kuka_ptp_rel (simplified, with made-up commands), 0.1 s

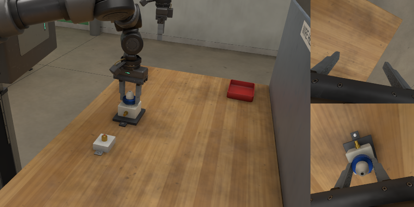R joints 106 -5 -113 99 -64 12 119, 450 18 75, -1 0 -100, -96 26 0, 48. L joints -50 137 49 99 -74 26 139, 521 389 215, 0 0 -100, 0 100 0, 110. Torso joints 759. Base. Camera 603 -946 575, -6 88 -47, 99 10 6

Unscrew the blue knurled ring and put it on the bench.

R: PTP_REL {A1 0.81, A2 -0.35, A3 -1.27, A4 0.18, A5 1.50, A6 0.50, A7 -10.99}
R: GRIP(38.2)
L: PTP_REL {A1 -0.06, A2 0.01, A3 -0.01, A4 -0.03, A5 0.04, A6 -0.03, A7 -0.01}
